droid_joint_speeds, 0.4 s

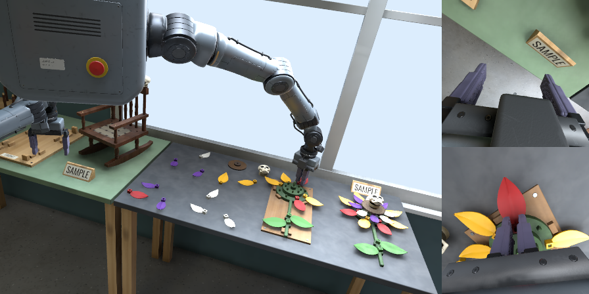R joints 32 77 -91 40 -37 31 -63, 188 -802 46, 0 0 -100, -75 -66 0, 13. L joints -25 16 -24 132 14 -103 15, 250 170 123, 0 0 -100, 0 -100 0, 94. Torso joints 510. Base. Camera -874 -181 739, 87 -21 -45, -17 -98 13

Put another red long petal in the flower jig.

[-0.03, -0.09, -0.02, -0.13, 0.04, 0.05, 0.01, 0.91, 0.00, 0.00, 0.00, 0.00, 0.00, 0.00, 0.00, 0.00, 0.000, 0.000, 0.000, 0.000]
